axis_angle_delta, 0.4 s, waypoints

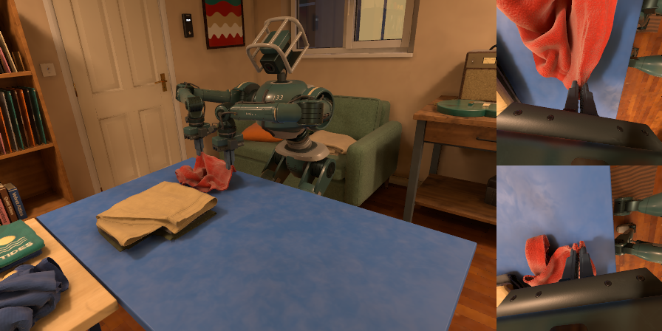R 441 -113 866, 1 0 -100, -100 -8 -1, 4. L 455 107 865, 1 0 -100, -98 18 -1, 5. Base. Camera 1145 987 1311, -62 -69 -37, -73 68 -6

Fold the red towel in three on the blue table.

right position: 0.0 -0.5 5.3; rotation: -0.20 0.16 -0.97 0.5; gripper: 0.0
left position: -0.2 -0.1 5.4; rotation: 0.05 0.01 1.00 0.4; gripper: 0.7
base: 0.0 0.1 0.0
